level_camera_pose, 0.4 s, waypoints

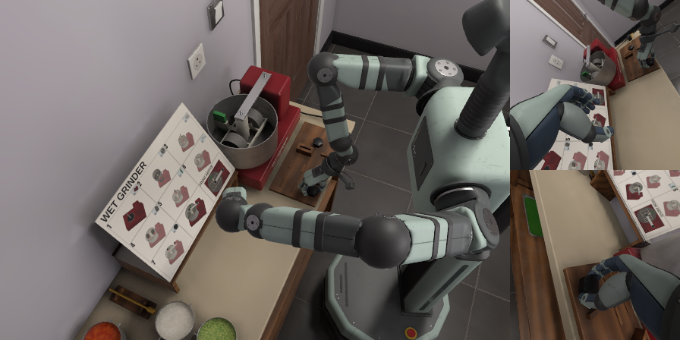R 149 1254 739, 1 100 0, -99 1 -12, 31, tips 13 17 104, 20 60 105, 6 60 105, -8 34 54. L -70 939 497, -1 100 0, 9 1 -100, 45, tips 12 -11 104, 18 -68 105, 3 -68 105, -10 -69 102. Base. Camera 2085, -3 83 55, 100 4 0
R537813435501600500401501488031t500500500i500500500m500500500r500500500 L483735374499600500509501400045t500500500i500500500m500500500r500500500 B500500500

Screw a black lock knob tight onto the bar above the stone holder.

R537810435501600500401501488016t501512498i499494498m499493498r500500497 Lm501500500
